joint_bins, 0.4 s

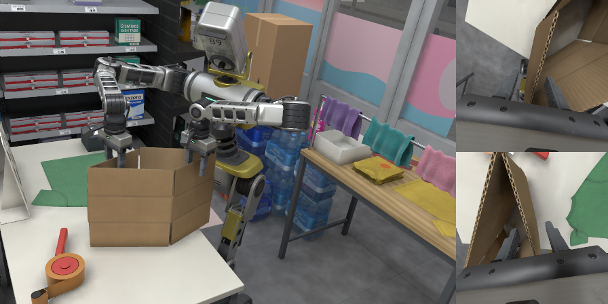R joints 103 23 -100 81 -77 88 -118, 500 -93 271, 0 0 -100, -11 -99 0, 50. L joints 117 35 -107 123 -72 78 -103, 334 102 270, 0 0 -100, -10 -99 0, 50. Torso joints 449. Base. Camera 1302 777 956, -77 -45 -46, -55 83 12

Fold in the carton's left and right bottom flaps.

128 128 128 128 128 128 128 0 128 128 128 128 128 128 128 0 128 128 128 128
